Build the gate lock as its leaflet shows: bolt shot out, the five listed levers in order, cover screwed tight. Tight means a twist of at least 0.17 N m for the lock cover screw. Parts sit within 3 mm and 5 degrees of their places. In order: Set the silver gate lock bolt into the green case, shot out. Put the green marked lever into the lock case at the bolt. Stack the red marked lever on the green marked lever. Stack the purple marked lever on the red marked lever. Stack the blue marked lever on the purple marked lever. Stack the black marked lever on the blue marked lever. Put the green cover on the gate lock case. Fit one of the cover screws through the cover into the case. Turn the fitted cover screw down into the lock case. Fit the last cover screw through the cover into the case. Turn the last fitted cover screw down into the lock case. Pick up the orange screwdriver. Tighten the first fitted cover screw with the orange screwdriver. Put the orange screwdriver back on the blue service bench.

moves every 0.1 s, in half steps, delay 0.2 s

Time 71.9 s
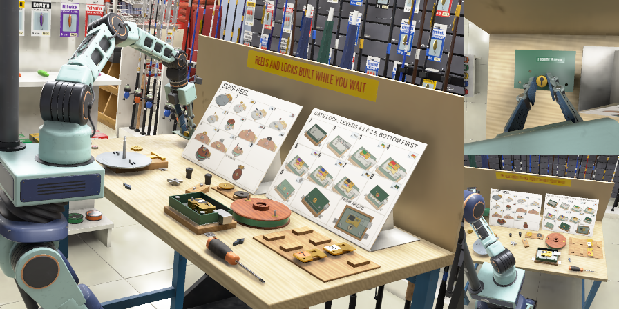C516 R468636819520594528581501441027e411545727

R424456456e435440460
R424460446e434440451
R433466430e444436442
R449472416
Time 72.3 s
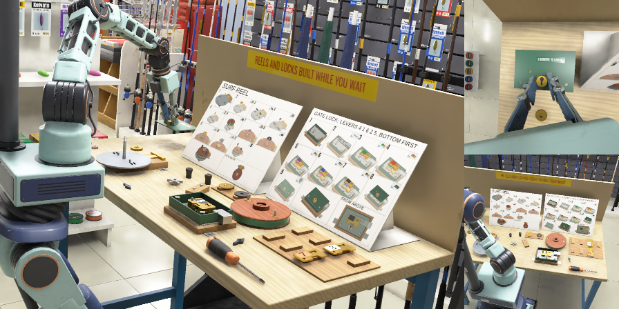C516 R452627810520594528581501441027e397532718

R472480403
R492488396
R514492395
R529494394
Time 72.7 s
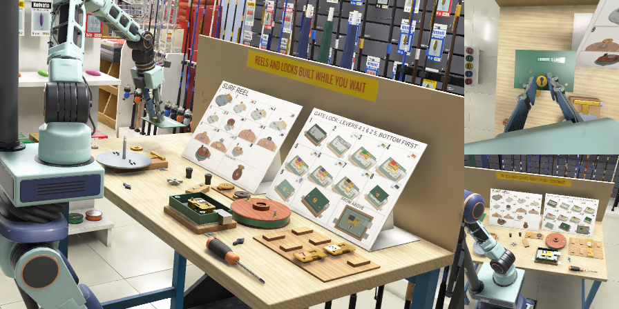C516 R445623790520594529581501441027e391517702

R542496398
R550498399e527466446
R555498403
R556496407
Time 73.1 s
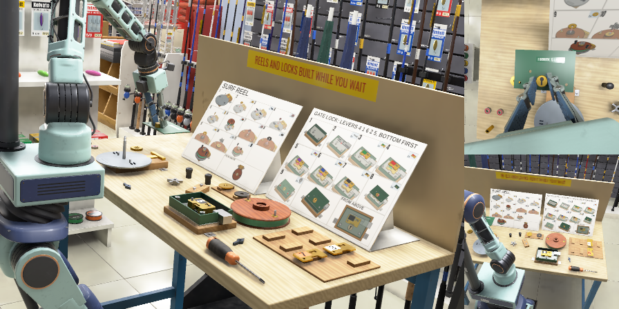C516 R454622765519594529581501441027e397507688

R558496406
R558498408
R556498407
R555498403498502499500
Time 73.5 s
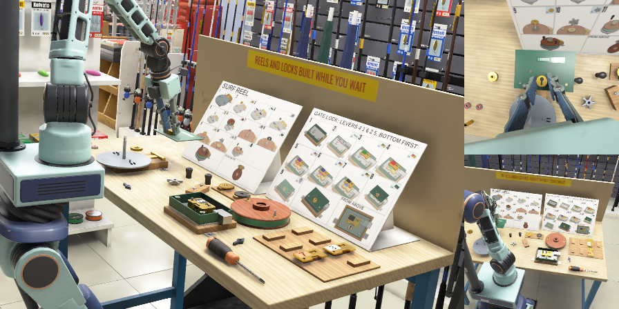C516 R465622747519594529581501441027e405502676

R549498403
R548500400
R547500398
R544498399
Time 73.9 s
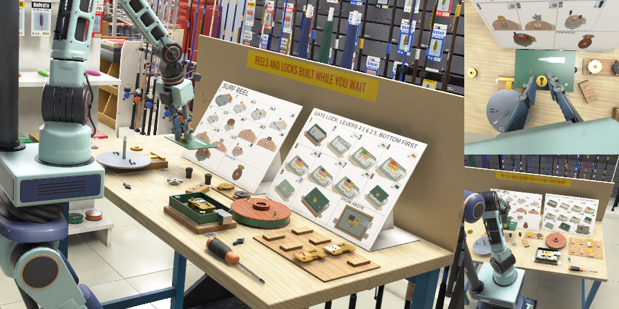C516 R476622726519594528581501441027e411499664

R542498398
R540500398
R540500398
R540500398
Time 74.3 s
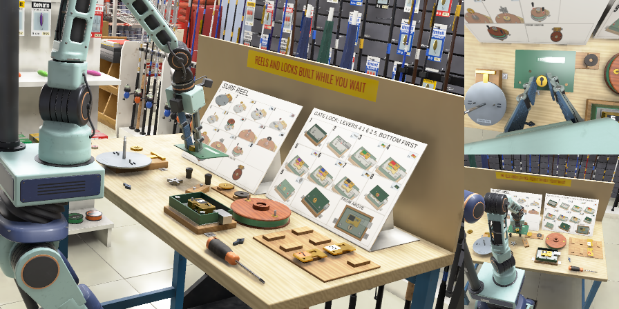C516 R485622704519594529581501441027e413497654

R536500396
R533502393
R527502393
R519502392
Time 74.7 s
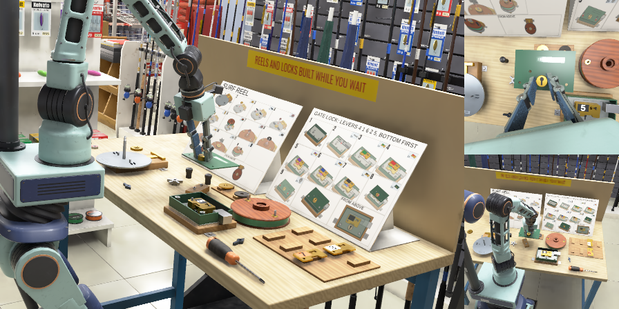C516 R493622681519594529581502441027e415497651

R505502389496500501500e511502506
R492504389e509500503
R480506395e505500491
R474508400e507502487
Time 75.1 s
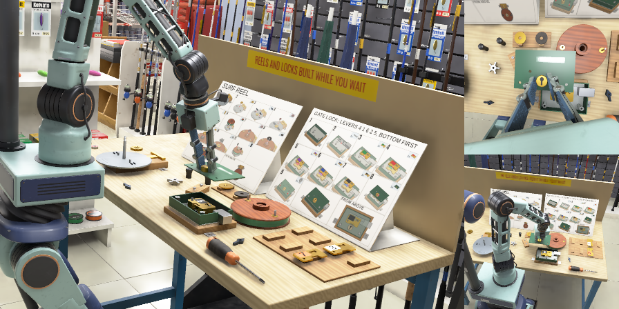C516 R494622658519594528581501441027e417497652

R473512414e515504499
R476516436
R485516465
R495512485
